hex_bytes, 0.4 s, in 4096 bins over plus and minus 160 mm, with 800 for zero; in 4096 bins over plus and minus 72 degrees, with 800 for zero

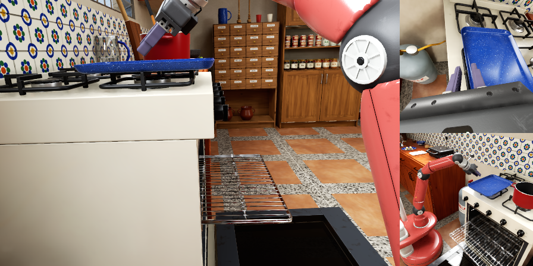R -112 -16 605, -71 65 28, 3 -38 93, 23. Camera 968, -1 28 96, 100 4 0

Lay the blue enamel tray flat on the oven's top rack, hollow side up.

6D27F891E800800800C96
